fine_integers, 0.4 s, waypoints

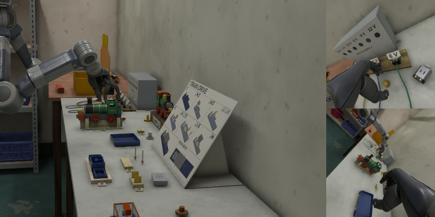R 469 -216 203, 30 14 -94, 21 96 20, 32, tips 14 14 124, 15 79 125, 6 43 74, -10 40 66, -21 39 60. L 618 426 42, 0 0 -100, -92 -40 0, 50, tips 15 -15 124, 24 -79 126, 6 -81 125, -10 -40 66, -22 -40 59. Base. Camera 256 -1803 517, 28 94 -22, 96 -27 5
46870,-21648,20283,3400,28263,2518,3172,1445,1448,12419,1546,7890,12480,620,4349,7409,-968,4001,6596,-2095,3931,5973,61785,42565,4206,26266,-17197,-33,5031,1520,-1467,12426,2362,-7935,12574,611,-8061,12531,-979,-4013,6570,-2152,-3951,5920,0,0,0

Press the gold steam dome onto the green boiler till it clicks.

46878,-21650,20277,3488,28253,2620,3212,1405,1454,12375,1544,7875,12478,621,4350,7419,-973,3992,6586,-2069,3934,5987,61751,42554,1575,26249,-17221,-33,3578,1541,-2335,12352,2364,-7184,12501,608,-7361,12482,-979,-4013,6655,-2151,-3851,5921,49,-84,-4
